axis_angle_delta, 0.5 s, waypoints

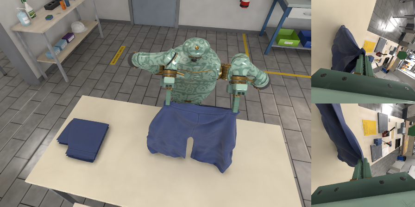R 609 -135 446, 66 0 -75, 75 2 66, 4. L 617 175 443, 65 1 -76, 76 1 65, 3. Base. Camera 1198 -98 1106, -65 -11 -75, -13 99 -3

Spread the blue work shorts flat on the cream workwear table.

right position: 1.6 3.3 8.8; rotation: 0.00 -1.00 0.00 12.4; gripper: 0.1
left position: 1.5 3.2 8.8; rotation: 0.05 -1.00 -0.01 12.6; gripper: 0.1
